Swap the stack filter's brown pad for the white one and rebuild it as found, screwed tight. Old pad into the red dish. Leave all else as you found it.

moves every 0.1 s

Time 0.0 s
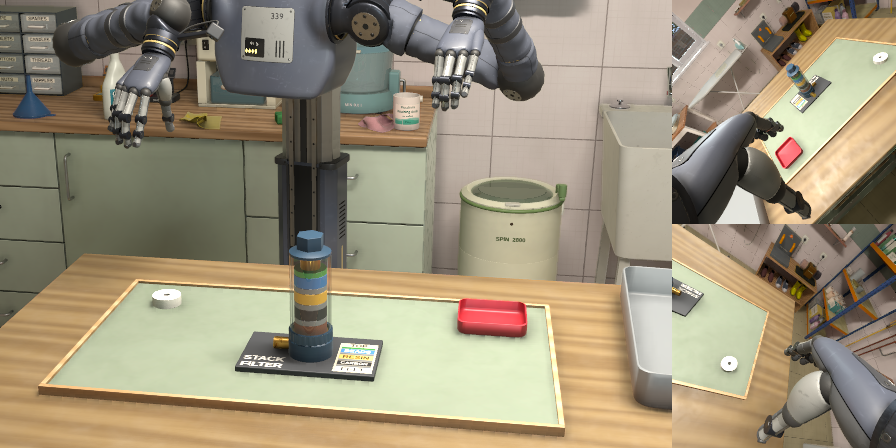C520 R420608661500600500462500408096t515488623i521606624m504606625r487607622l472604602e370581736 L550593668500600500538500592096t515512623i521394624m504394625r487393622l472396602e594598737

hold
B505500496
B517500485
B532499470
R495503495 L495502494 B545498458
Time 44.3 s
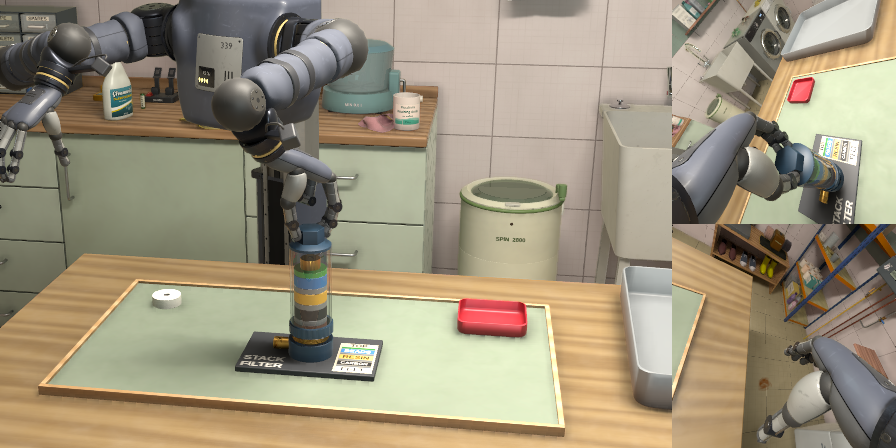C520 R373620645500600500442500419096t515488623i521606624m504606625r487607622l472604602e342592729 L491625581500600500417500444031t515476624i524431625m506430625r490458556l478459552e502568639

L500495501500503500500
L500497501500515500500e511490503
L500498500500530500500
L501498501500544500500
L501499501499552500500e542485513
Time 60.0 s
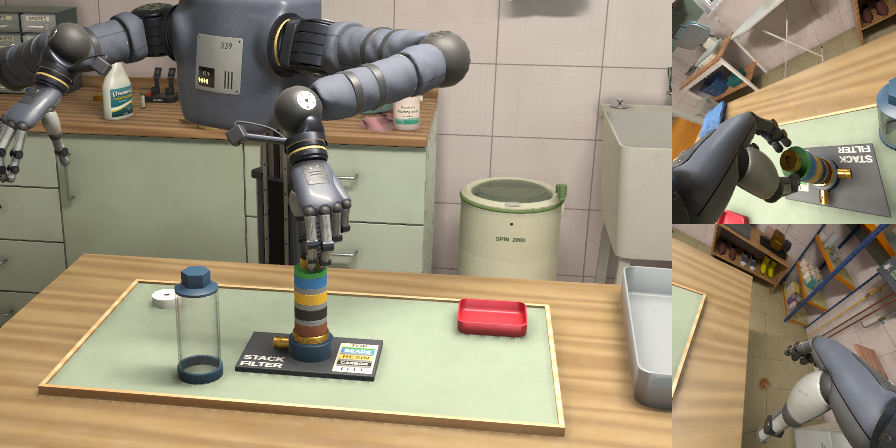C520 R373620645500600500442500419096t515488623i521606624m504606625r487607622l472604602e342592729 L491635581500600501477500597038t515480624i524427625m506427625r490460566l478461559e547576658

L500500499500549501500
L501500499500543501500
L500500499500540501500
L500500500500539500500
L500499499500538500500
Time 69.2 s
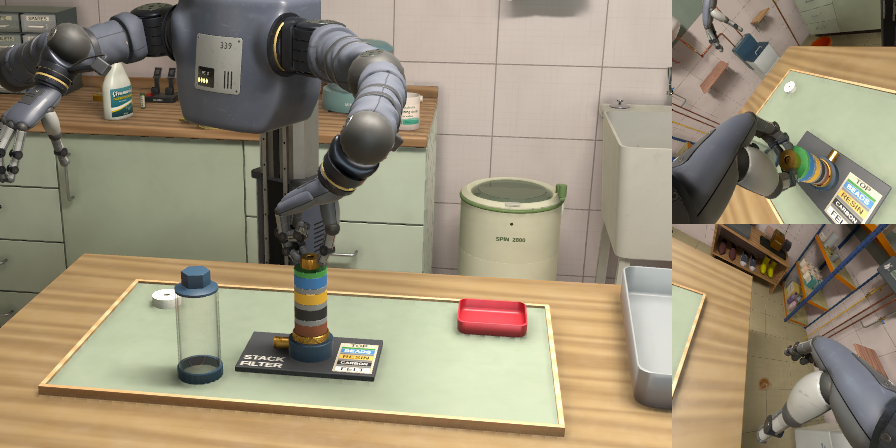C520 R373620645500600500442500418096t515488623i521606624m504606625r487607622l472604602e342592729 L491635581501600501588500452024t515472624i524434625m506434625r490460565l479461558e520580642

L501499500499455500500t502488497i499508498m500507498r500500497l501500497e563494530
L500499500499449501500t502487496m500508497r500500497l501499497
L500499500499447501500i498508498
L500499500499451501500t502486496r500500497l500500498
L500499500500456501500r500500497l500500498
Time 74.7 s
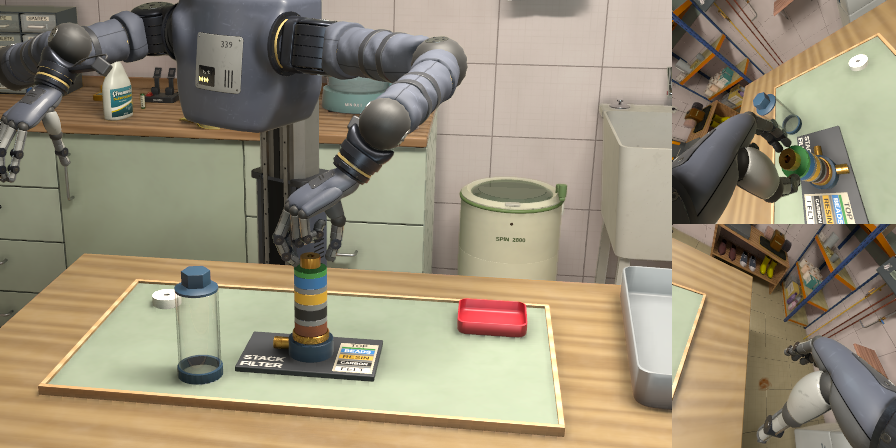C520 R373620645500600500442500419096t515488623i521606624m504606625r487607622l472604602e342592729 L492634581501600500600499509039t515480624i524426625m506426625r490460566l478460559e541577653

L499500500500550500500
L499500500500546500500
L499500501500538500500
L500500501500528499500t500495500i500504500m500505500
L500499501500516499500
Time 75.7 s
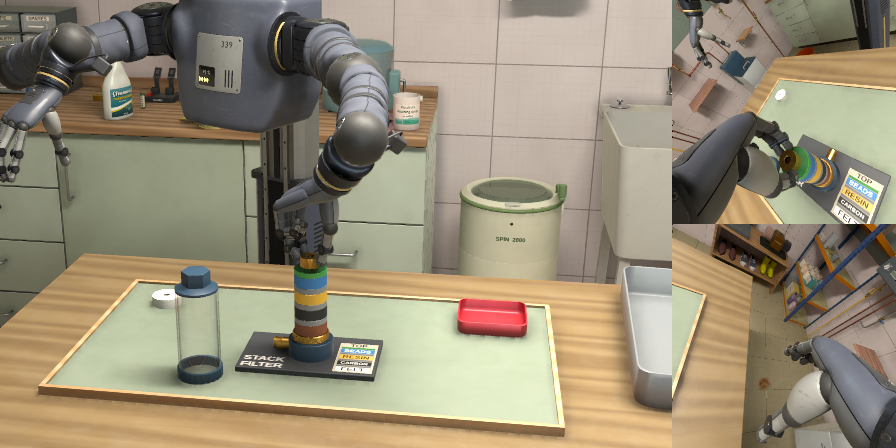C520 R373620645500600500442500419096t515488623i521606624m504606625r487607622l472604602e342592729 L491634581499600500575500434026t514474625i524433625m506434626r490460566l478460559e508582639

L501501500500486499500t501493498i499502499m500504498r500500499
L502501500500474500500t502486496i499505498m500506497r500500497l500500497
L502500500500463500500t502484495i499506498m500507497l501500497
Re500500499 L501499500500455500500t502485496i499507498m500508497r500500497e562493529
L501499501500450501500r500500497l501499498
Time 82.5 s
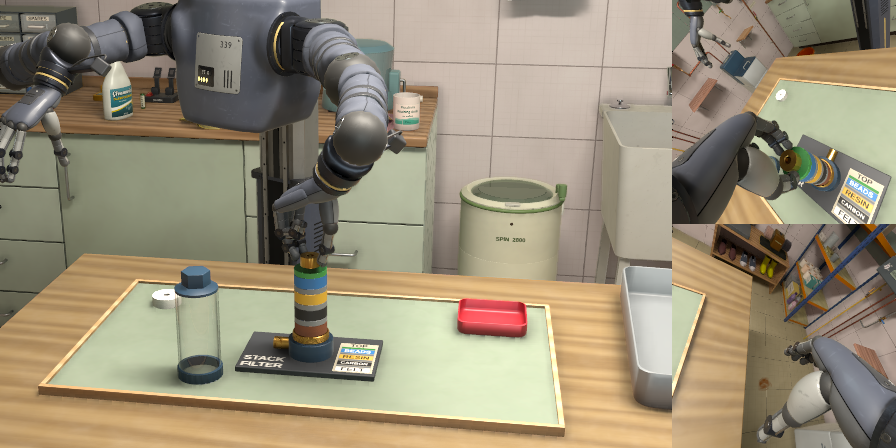C520 R373620645500600500442500419096t515488623i521606624m504606625r487607622l472604602e342591729 L491634581499600500575500434029t515476624i524431625m506432626r490460566l479461560e508582639

Lt500496500i500505500m500506500
Lt500496500i500505500m500501499
L501500500500494500500t500498500i500501500m500503499
L501501500500484500500t500492498i499503499m500505498r500500499l500499499
L502500500500472500500t501488497i499505498m500507498r500500497l501500497
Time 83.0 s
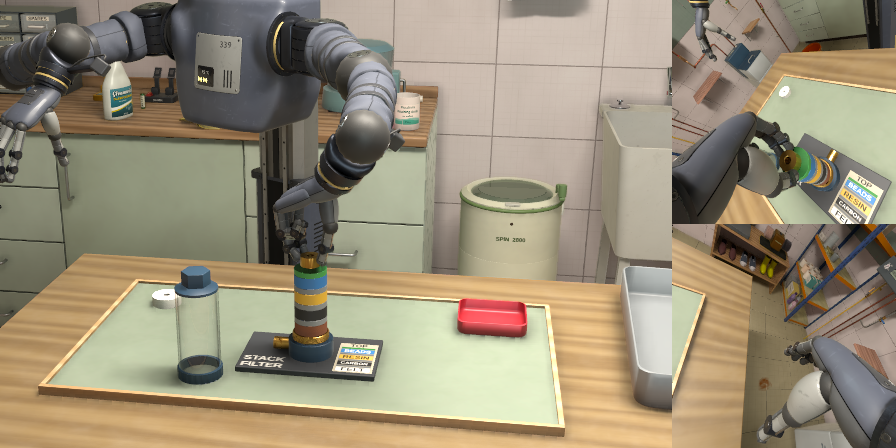C520 R373620645500600500442500419096t515488623i521606624m504606625r487607622l472604602e342591729 L491634581500600500582500443024t515473625i524434626m506435626r490460566l478461559e515580640

L501500500500461500500i499506498l501499497
L501500500499454500500t502488497i499507498m500508497r500500497e561494530
L501500500499449500500t502486496m500509497r500500497l501500498
L501500500499447501500i498508498l500500498
L501499500499451501500r500500497l500500498
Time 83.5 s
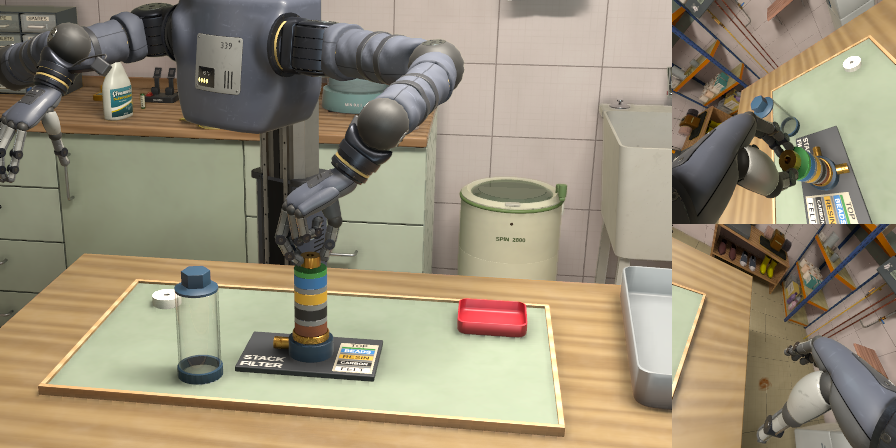C520 R373620645500600500442500419096t515488623i521606624m504606625r487607622l472604602e342592729 L491634581501600500597499523023t515472624i524435625m506435626r490460561l479461555e545579656

L501500500500456501500l500500498
L501500500500459500500t502486496r500499497l500499498
L500500500500461500500t502488497i499507498m500508497l500499498
L500500500500461500500t502486496r500499498l500499498
L500500500500460500500i499508498m500509497r500499498
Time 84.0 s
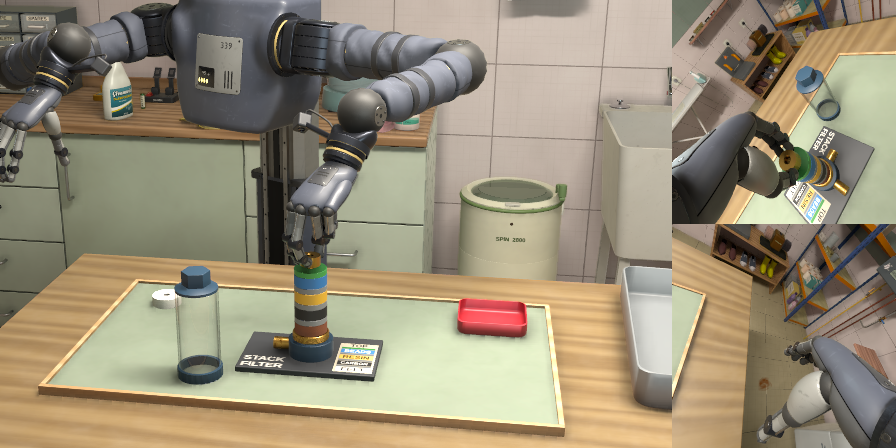C520 R373620645500600500442500419096t515488623i521606624m504606625r487607622l472604602e342592729 L491634581500600500555500583023t515472624i524435625m506435626r490459558l478459552e554580664

L500500500500458500500t501487496i499507498m500508497l500499499
L500499500500457500500t501486496m499509497r500499499
L500500500500452500500r499499499e482492484
L500500499500447500500
L500499499500445499500t502487496m500507497e465488472
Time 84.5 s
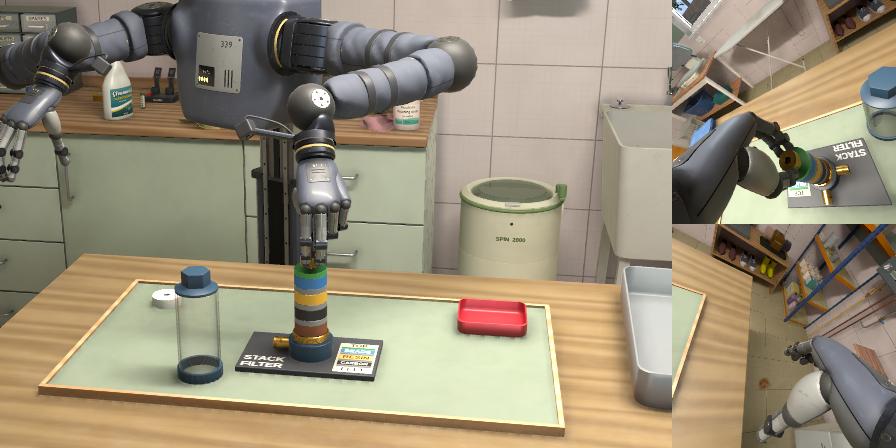C520 R373620645500600500442500418096t515488623i521606624m504606625r487607622l472604602e342591729 L491634581499600500474500597022t515473624i524435625m506436626r490458556l478458551e547577657

L500499499500445499500t502485496i498507498m500507497r500499500
L500499499500445500500
L500499500500445500500t502484496e454493475
L501499500500445500500
L501499499501445500500
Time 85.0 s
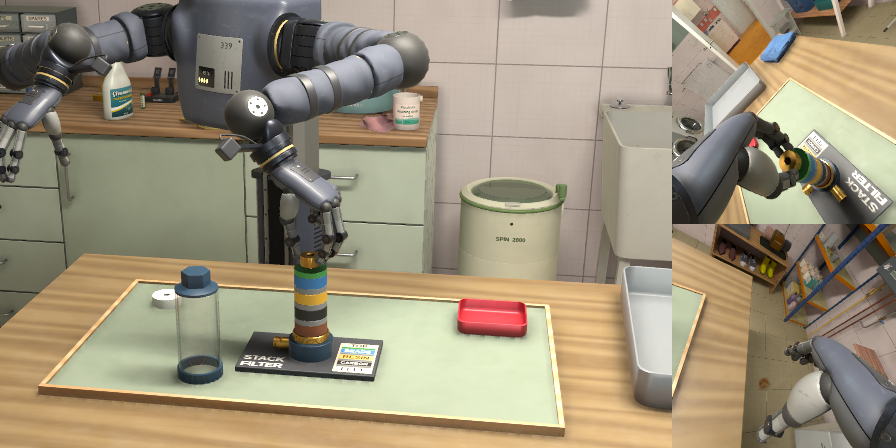C520 R373620645500600500442500419096t515488623i521606624m504606625r487607622l472604602e342592729 L491634581500600499404500529023t515474624i524436625m506436625r490457556l478458551e525574644

L500500500501445500500
L500500500500447500500e456506488
L500500500500456501500
L501499500500468501500e472499495
L501498500500483500500
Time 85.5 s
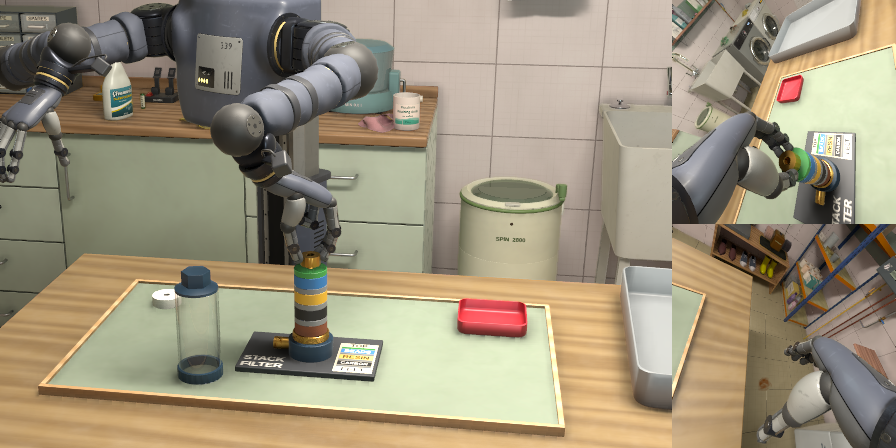C520 R373620645500600500442500419096t515488623i521606624m504606625r487607622l472604602e342592729 L491634581500600500415500448023t514473624i524436625m506436625r490457556l478458551e505576638

L501496500500494500500t503485496i499505499m500506498
Lt503484495i499506498m500507497
Lt503484496
Lm500508497e499495500
hold
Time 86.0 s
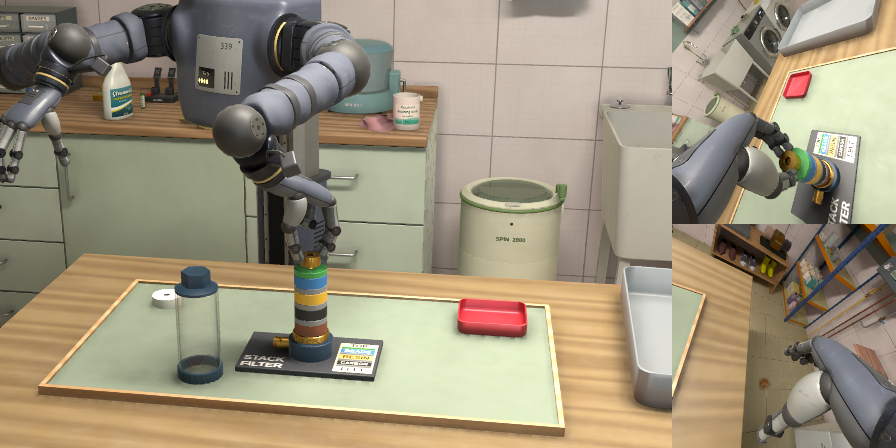C520 R373620645500600500442500419096t515488623i521606624m504606625r487607622l472604602e342592729 L491634581500600501418500443023t514473624i524436625m506436626r490457556l478458551e503575638

hold
L500499500t503488497i499505499m500506498
L500500500499501500500t501496499i500502499m500502499
Lt500501500i500499500m500499500
L501500500500502500500t500502500i500498500m500498500
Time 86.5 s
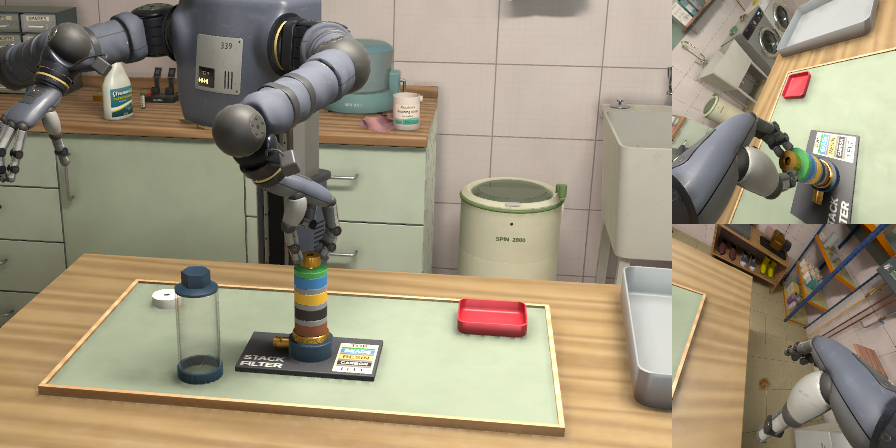C520 R373620645500600500442500418096t515488623i521606624m504606625r487607622l472604602e342592729 L491634581500600500417500444026t514475624i524434625m506434626r490457556l478458551e503575638

L501500500500510500500t500503500i500497500m500497500
L500500500500523500500t500504500i500496500m500496500
L500500500500538501500t501506500i500494500m500492499r500502503l501502502
L500499501500548501500t501504500m500494499r500501503l501503503
L501499501500553500500t501502500r500502506l500501504e542489513
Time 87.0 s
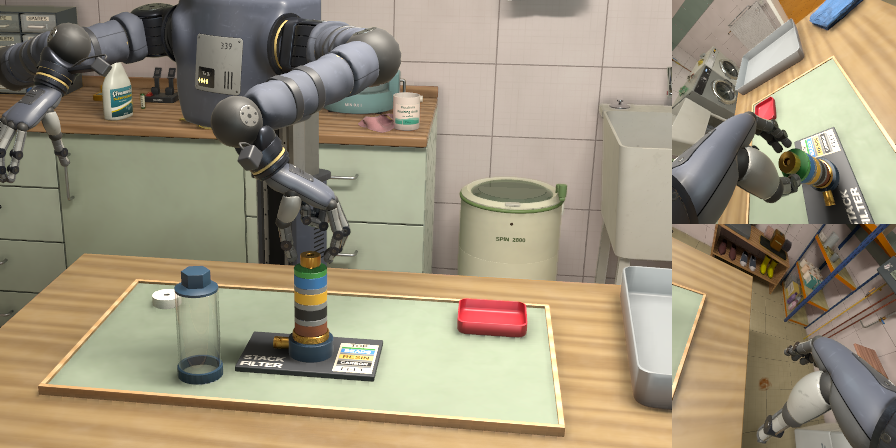C520 R373620645500600500442500418096t515488623i521606624m504606625r487607622l472604602e342592729 L491634581500600500400500502039t515480624i524428625m506426625r490458559l479461553e515572641

L500500501500554500500r500500504l500501503
L499501501500554500500i500499500m501500500r500500503
L500501501500555500500r500500502l501500502
L500500501500555500500r500500502l501500502e544507525
L500499501500554500500r500500502
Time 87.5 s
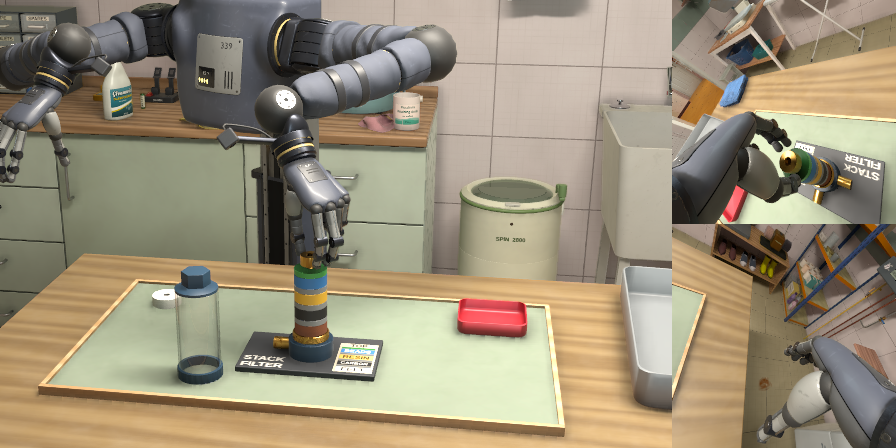C520 R373620645500600500442500418096t515488623i521606624m504606625r487607622l472604602e342592729 L491634581500600500449500586040t515481624i524426625m507426625r490459564l479461557e539572652

L499499501500554500500r500500502l500500502
L500500500500553501500
L501500500500548501500r500501501l500500502
L501500499500543501500r500501501
L500500499500540500500
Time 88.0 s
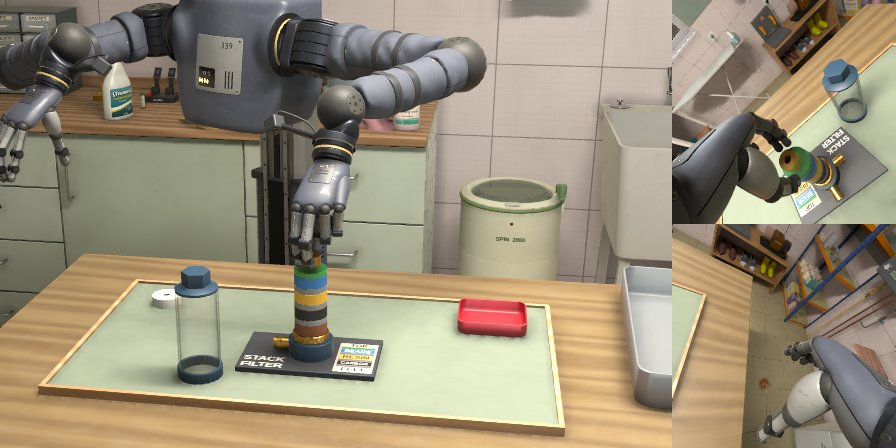C520 R373620645500600500442500419096t515488623i521606624m504606625r487607622l472604602e342592729 L491634581500600500536500593040t515481624i524426625m507426625r490460566l478461560e553579663

L500500500500539500500
L501500500500538500500
L501500499500538501500
L500500500500540500500
L499499500500541500500
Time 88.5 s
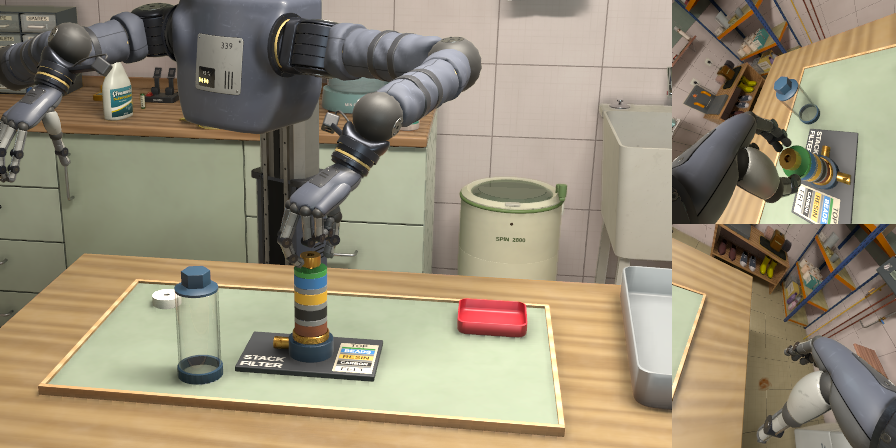C520 R373620645500600500442500419096t515488623i521606624m504606625r487607622l472604602e342592729 L492634581501600500588499547040t515481624i524426625m507426625r490460566l479461560e551578661

L499499500500545500500
L499499500500551500500
L498500500500552501500
L499500500500550501500
L499500500500545500500
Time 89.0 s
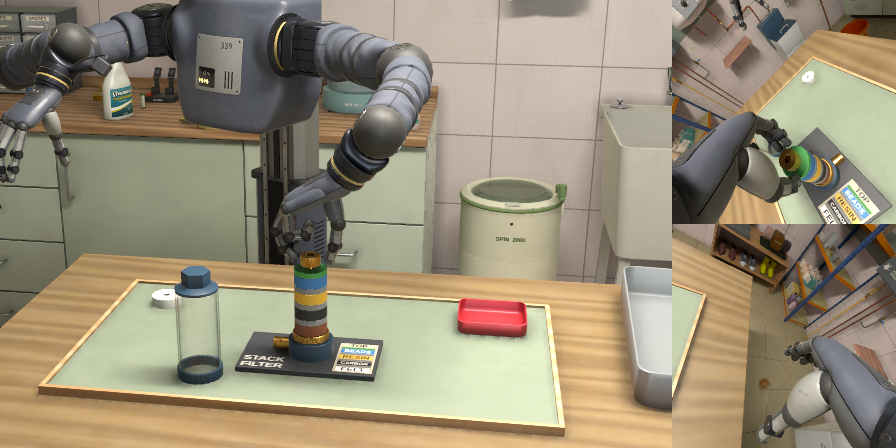C520 R373620645500600500442500419096t515488623i521606624m504606625r487607622l472604602e342592729 L492634581499600500592501460040t515481624i524426625m507426625r490460566l479461560e529579645

L499500501500536499500
L500500502500525499500t500495500i500504500m500504500
L501499501500513499500
Lt500495500i500504500m500504500
Lt500496500i500504500m500504500
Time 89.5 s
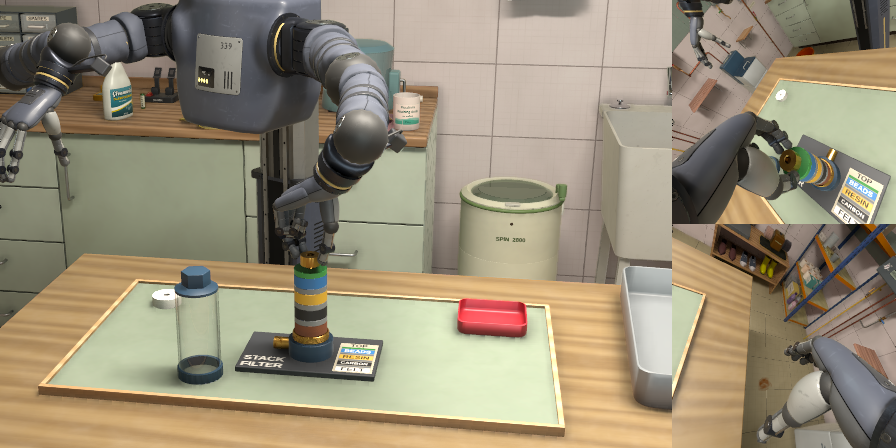C520 R373620645500600500442500419096t515488623i521606624m504606625r487607622l472604602e342592729 L491634581499600500575500434030t515475624i524431625m507430625r490460566l479461560e508582639

Lt500496500i500504500m500504500
Lt500496500i500504500m500504500
L500500500500494499500t500496500i500499500m500499500
L500501500500484500500t500496499i500502499m500502499l500500499
Re500501500 L501500500500472500500t500490497i499504499m499504498r500500497l501500498e554491516
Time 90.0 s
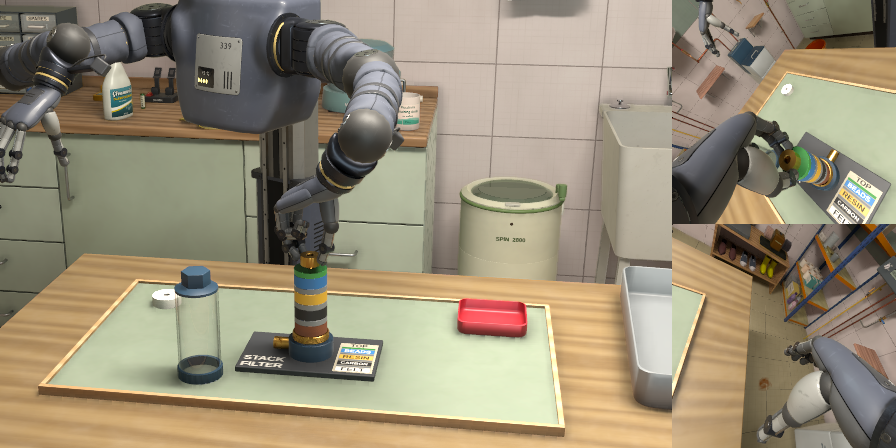C520 R373620645500600500442500419096t515488623i521606624m504606625r487607622l472604602e342592729 L491634581500600500585500447025t515473624i524433625m507432625r490460566l478461559e515581640

L501499500500461500500t501486496i499507499m499507498l501500497
L500500501500454501500t502486496i499508498m499507498r500500497
L500499501499449501500m500507498r500500497l501500497
L500499500499448500500t503486496i499508498m500507498r500500497
L500499500499452501500r500500497l501499498
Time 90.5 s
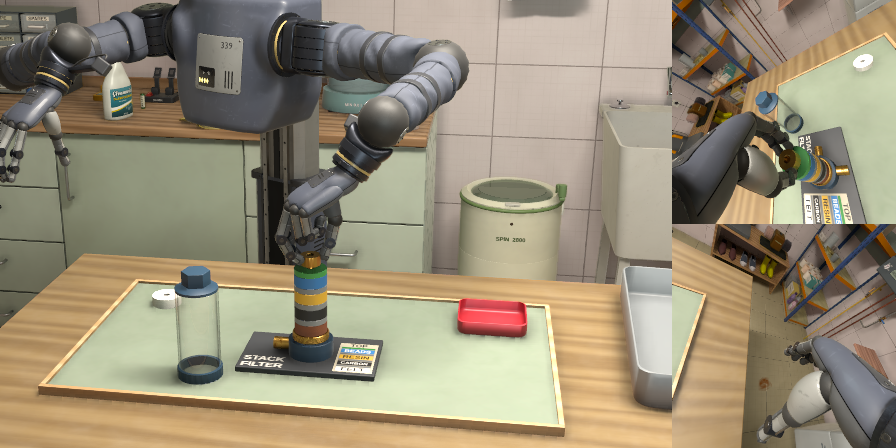C520 R373620645500600500442500419096t515488623i521606624m504606625r487607622l472604602e342592729 L492634581501600501595499531023t514471624i524434625m506434625r490460561l479461555e545579655

L500500500499456501500i498508498r500500497l500500498
L500500500500459500500
L499500500500460500500r500499497l500500498
L499500499500460500500
L500499499500460500500
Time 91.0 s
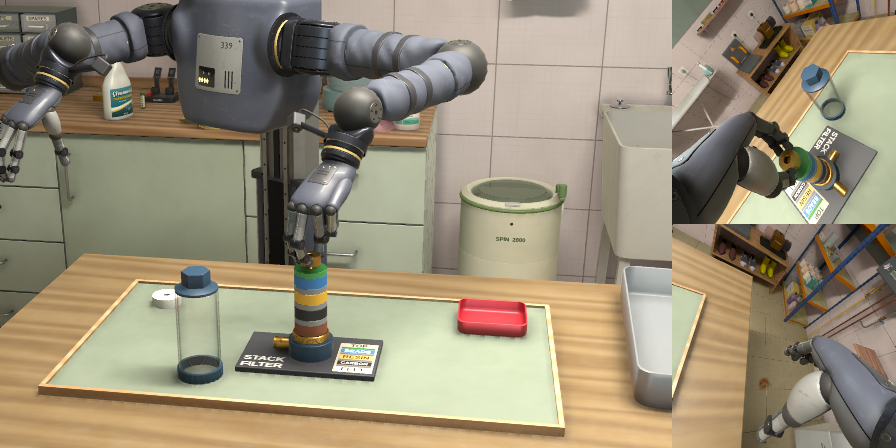C520 R373620645500600500442500419096t515488623i521606624m504606625r487607622l472604602e342592729 L491634581500600500549500587023t515472624i524434625m506434625r490459557l479461552e554580664

L500499499500459500500r499499499l500499499
Re500500499 L500500499500457500500e490493490
L500500499500452500500
L500499499500447500500t503485496r500498499l500499499
L500500499500445499500
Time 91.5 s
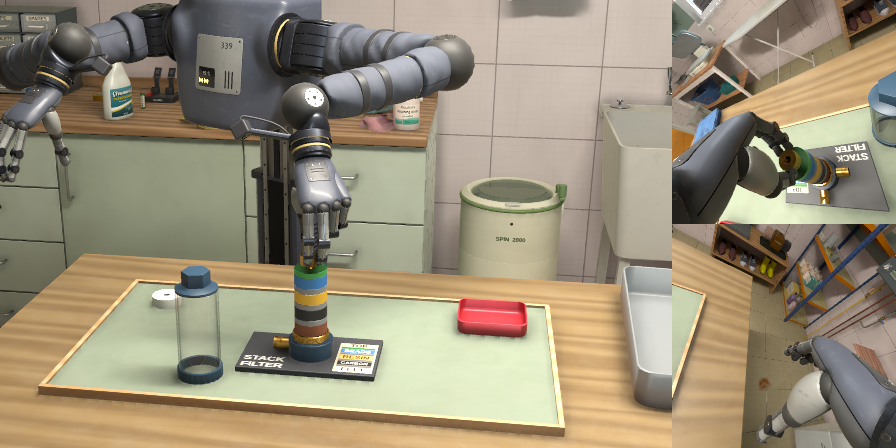C520 R373620645500600500442500419096t515488623i521606624m504606625r487607622l472604602e342592729 L491634581499600500465499594023t515472624i524434625m506434625r490458556l478459551e547577658

L501499498500444499500e458487470
L501499499500444499500
L501499499501444499500
L501500499501444499500
L501499499501445499500e452500481
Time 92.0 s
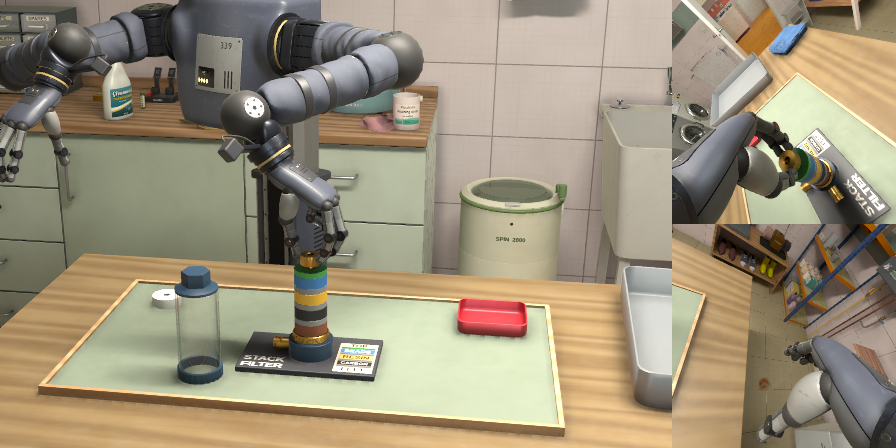C520 R373620645500600500442500419096t515488623i521606624m504606625r487607622l472604602e342592729 L491634581500600499402500520023t514472624i523435625m506435625r490457556l478459551e525574644

L501499499501445500500
L501499500501446500500
L501500500501455500500e462507492
L501500501501468500500e472500496
L501497501500482500500
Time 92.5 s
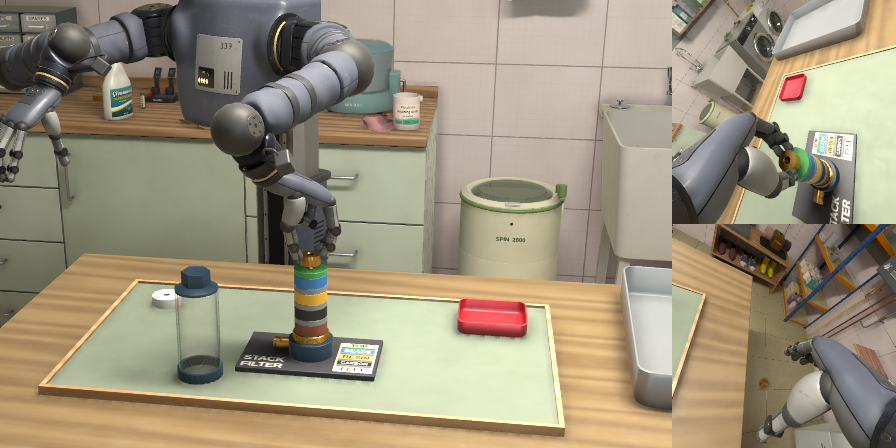C520 R373620645500600500442500419096t515488623i521606624m504606625r487607622l472604602e342592729 L491634581500600500416500446023t514472624i523435625m506434625r490457556l478459551e505576638

L501496500t505484495l500499500
hold
hold
L501498501t504488497i499505498m500504498
L501500500500501500500t501496499i500502499m500501499
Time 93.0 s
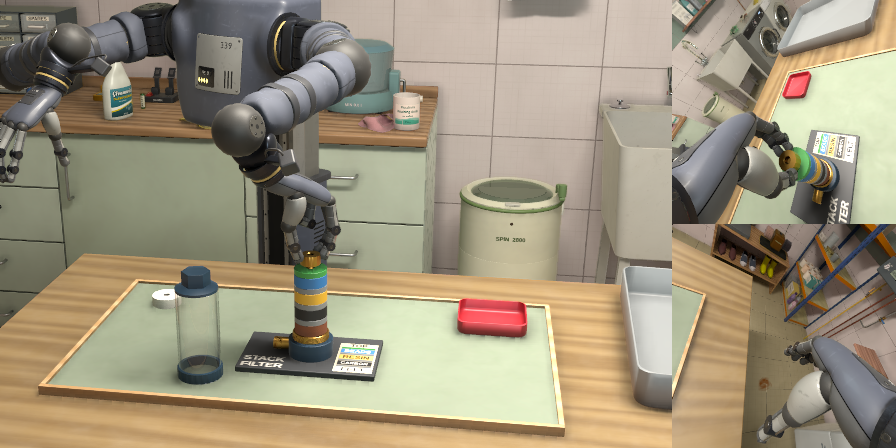C520 R373620645500600500442500419096t515488623i521606624m504606625r487607622l472604602e342592729 L491634581500600500417500444023t514472624i523434625m506434625r490457556l478458551e503576638

Lt500501500i500499500m500499500
L501499500501501501500t500502500i500498500m500498500
L501500500501510501500t500503500i500497500m500497500e508492503
L500500500500523500500t500503500i500496500m500495500
L501499501500537500500t501505500i500495500m500495500r500502503l500501501
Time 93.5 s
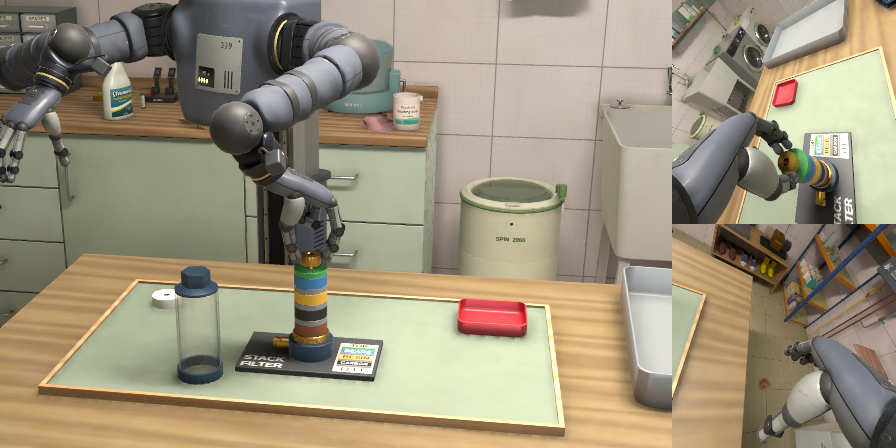C520 R373620645500600500442500418096t515488623i521606624m504606625r487607622l472604602e342592729 L491634581500600500406500465032t513476624i524430625m506429625r490457556l478458551e507573639

L500499501500548500500l501503504
L500500501500554500500i500497500r500502507l501502506
L500500501500555500500t501501500r500500504l501501503e544494516
L500500501500554500500r500500503l500500502
L499500501501554500500r500500502l500500502
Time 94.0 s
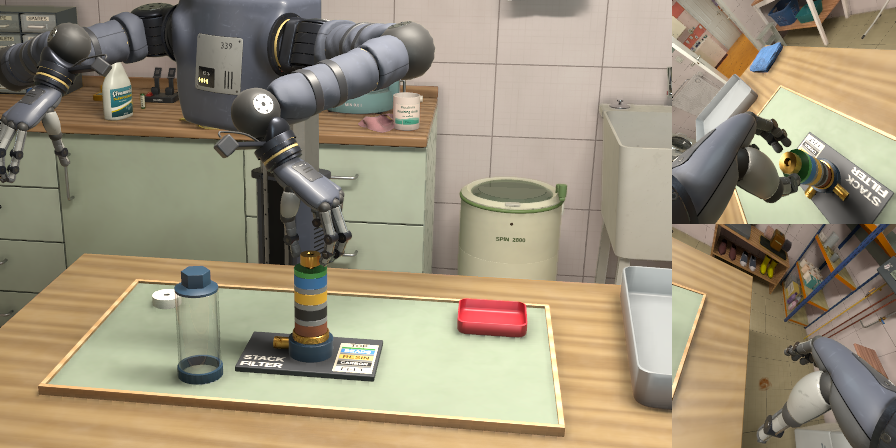C520 R373620645500600500442500418096t515488623i521606624m504606625r487607622l472604602e342592729 L491634581500600500419500559038t515480624i524427625m506427625r490459562l478460556e529570646

L499500501501554500500
L500499501500554501500r500500502e543511528
L500500501500554501500r500500502l501500502
L500500500500554501500
L501500500500549501500
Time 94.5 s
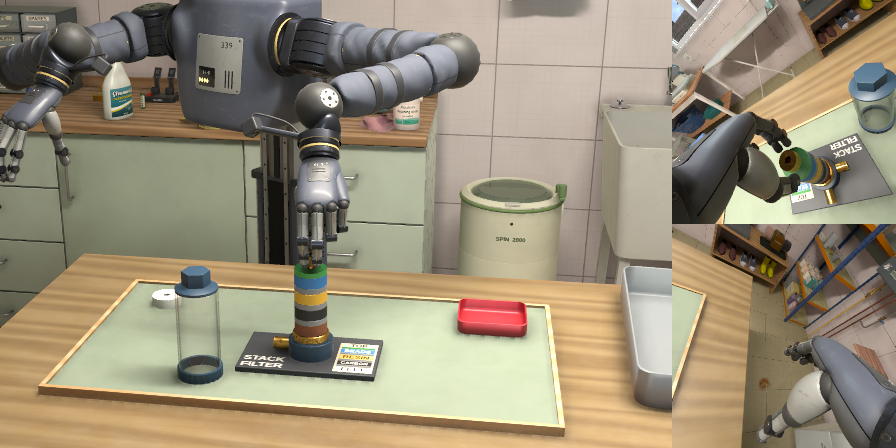C520 R373620645500600500442500419096t515488623i521606624m504606625r487607622l472604602e342592729 L491634581500600500506500600038t515480624i524427625m506427625r490459565l479461559e550576660

L501500500500543501500r500501501
L500500500500540500500
L500500499500539500500
L501500499500538500500
L500500500500538501500
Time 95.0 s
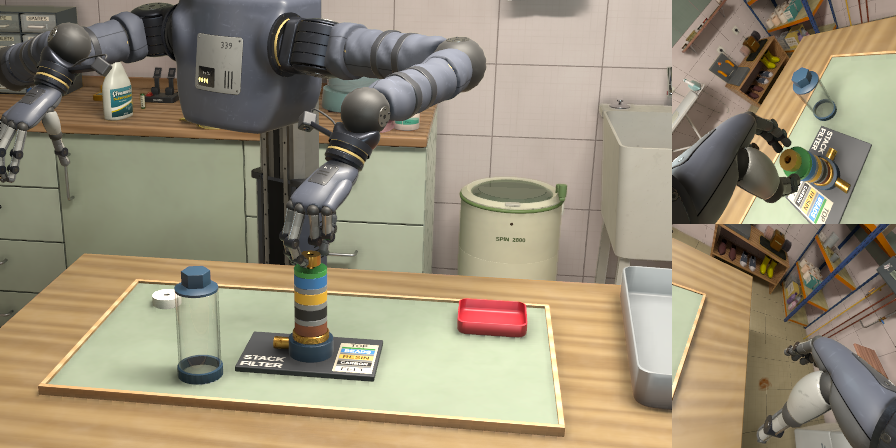C520 R373620645500600500442500419096t515488623i521606624m504606625r487607622l472604602e342592729 L492634581500600500571499570038t515480624i524427625m506427625r490460566l479460559e553579663

L500500500500539500500
L500499500500540500500
L499499500500545500500
L499500500500551501500
L498500500500552501500
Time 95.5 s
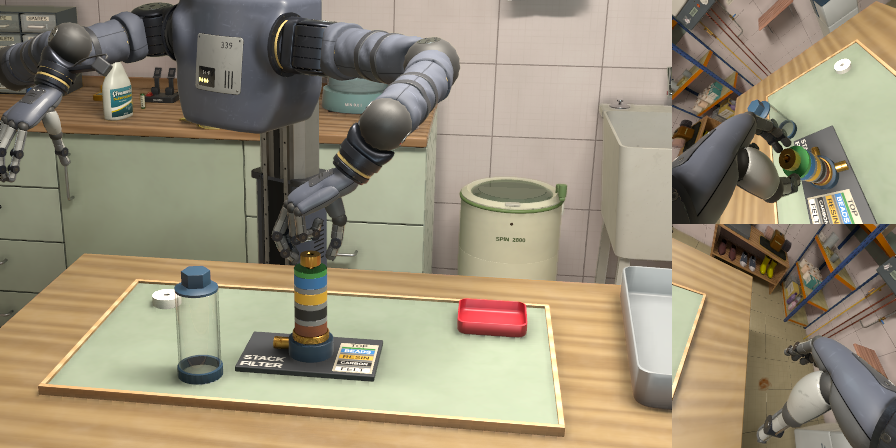C520 R373620645500600500442500419096t515488623i521606624m504606625r487607622l472604602e342592729 L492634581500600500600500495038t515480624i524427625m506427625r490460566l479460559e540577652

L499500500500550500500
L499500500500545500500
L499500501500537500500
L500500501500525499500t500496500i500504500m501504500
L500499501500512499500
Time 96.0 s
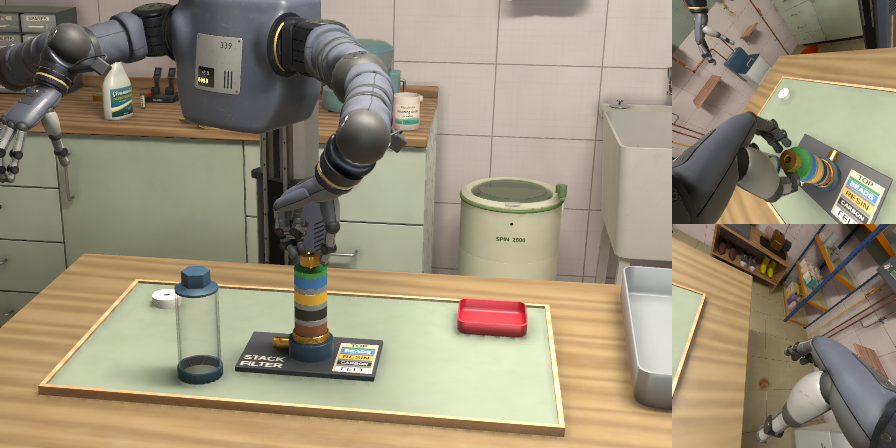C520 R373620645500600500442500419096t515488623i521606624m504606625r487607622l472604602e342592729 L491634581499600500576501436035t515478624i524428625m506429625r490460566l479460559e511581639

L501499501500504499500t500496500m500504500
Lt500496500i500503500m500504500
Li500503500m500504500
Lt500497500i500503500m500504500
L500500500500494499500t500496500i500503500m500499500
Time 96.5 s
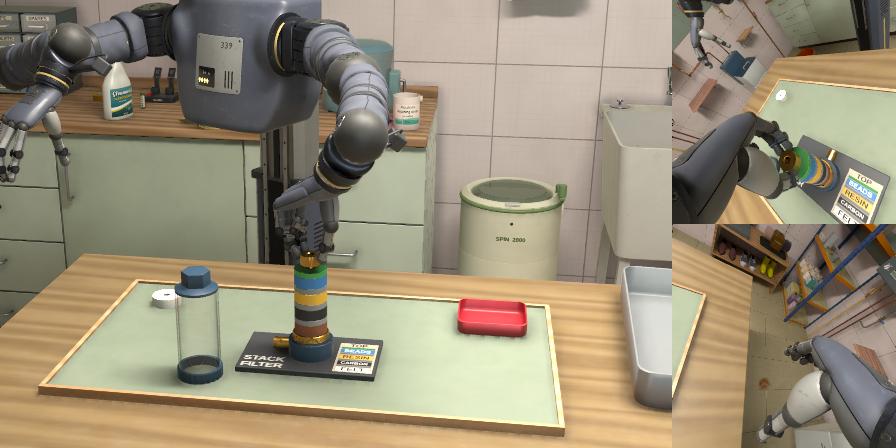C520 R373620645500600500442500419096t515488623i521606624m504606625r487607622l472604602e342592729 L491634581500600500576500435026t515474624i524433625m507433625r490460566l479460559e508581639

L500500500500484499500t500498500i500500501m500501500
Re500501500 L501500500500472500500t500492498i500502500m500503499r500499498l500500499e554491516
L501500500500461501500t501487497i499505499m499507498r500500497l500500497
L501500501500454501500t502486496i499506498r500500497
L500499501499450500500i499506498m500507498r500500497
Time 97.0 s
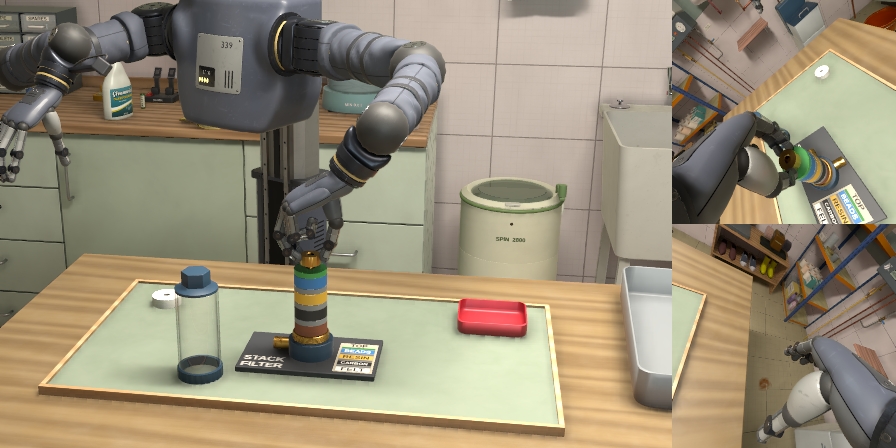C520 R373620645500600500442500418096t515488623i521606624m504606625r487607622l472604602e342592729 L492634581501600501600499493023t514471624i524433625m506434625r490460563l479460557e534578648

L500499500499449500500t503485496i499508498m500509497r500500497l501499498
L500499500499453501500r500500497l501499498
L500500500499457501500t502486496r500500497l501499498
L500500500500459500500m500507498r500500497l500500498
L499500501500460500500
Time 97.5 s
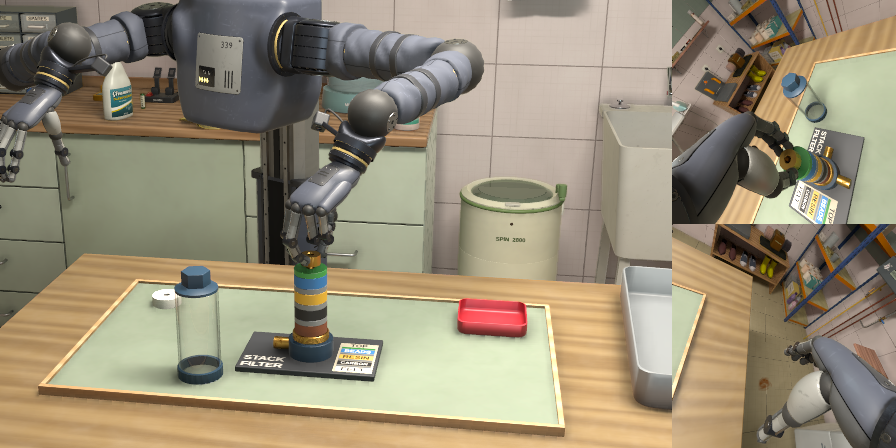C520 R373620645500600500442500419096t515488623i521606624m504606625r487607622l472604602e342592729 L492634581501600500573499569023t515472624i524433625m506434625r490460559l479459554e552579662

L499500501500461500500r500499498l500500498
L500499500500460500500
L500499499500458500500
Re500500499 L499500499500457500500m500508497r499499499l500499499e491494491
L499500499500453500500
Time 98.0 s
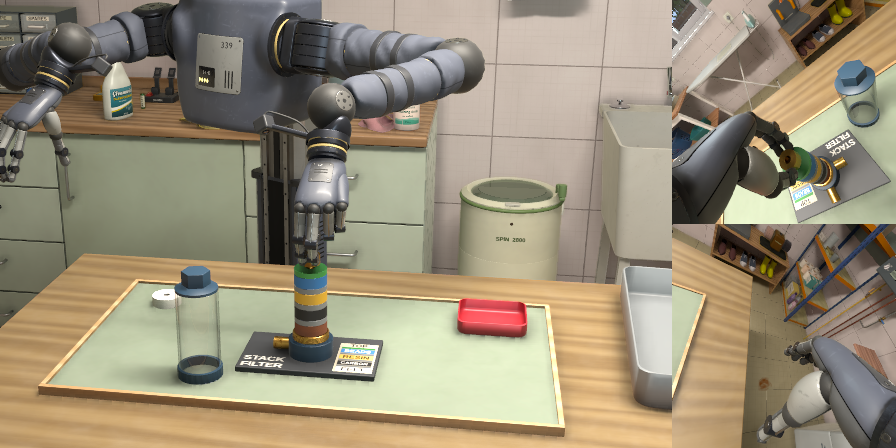C520 R373620645500600500442500419096t515488623i521606624m504606625r487607622l472604602e342592729 L491634581500600500505500600023t515472624i524434625m506434625r490459557l478459552e552579662

L500499499500448500500
L500500499500445499500t502485496r500499499e467488473
L500500499500444499500
L500499499500444499500
L500499499501445499500e454492475
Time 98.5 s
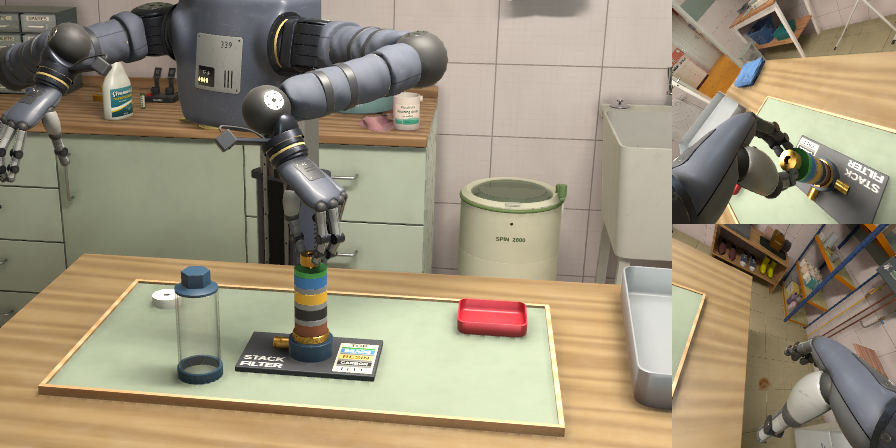C520 R373620645500600500442500419096t515488623i521606624m504606625r487607622l472604602e342592729 L491634581499600499419500558023t515472624i524434625m506435625r490458556l478458551e535574649

L501499499501445499500
L501499499501444499500
L501500499501444500500
L501500499501446500500e455506488
L501500500501455500500
